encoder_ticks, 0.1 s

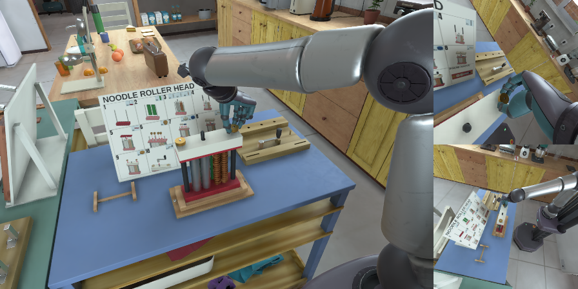R joints -43 21 -21 86 -31 72 92, 535 126 245, -1 1 -100, 52 -86 -1, 19, tips 16 28 124, 24 61 125, 7 63 125, -10 43 56, -22 41 51. Torso joints 605. Base. Camera -16 361 645, 75 -25 -61, -34 -94 -3
1556,2285,1815,3026,1701,2871,3094,19,16,28,124,24,61,125,7,63,125,-10,43,56,-22,41,51,605,0,0,2048

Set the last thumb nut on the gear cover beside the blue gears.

1567,2422,1763,2847,1815,3133,3346,4,15,46,119,22,51,122,6,55,121,-10,43,56,-21,41,52,605,0,0,2048
